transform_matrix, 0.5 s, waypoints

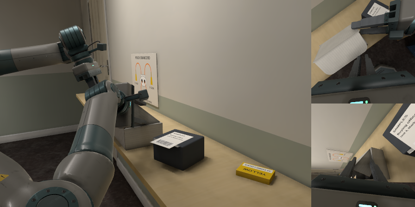R 656 -59 129, 64 66 -39, -19 -36 -91, 54. L 542 1 149, 31 -16 -94, -47 -88 0, 16. Base. Camera 370 -809 336, 40 89 -21, 91 -42 -4
right matrix: 0.742 -0.190 0.643 0.656 -0.662 -0.360 0.657 -0.059 0.107 -0.913 -0.393 0.129; gripper: 0.054
left matrix: 0.826 -0.473 0.307 0.542 -0.444 -0.881 -0.163 0.001 0.347 -0.002 -0.938 0.149; gripper: 0.016
base: 0.000 0.000 0.000

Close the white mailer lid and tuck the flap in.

right matrix: 0.748 -0.163 0.644 0.648 -0.652 -0.364 0.665 -0.053 0.126 -0.917 -0.378 0.118; gripper: 0.053
left matrix: 0.822 -0.474 0.316 0.545 -0.444 -0.881 -0.167 -0.001 0.357 -0.003 -0.934 0.151
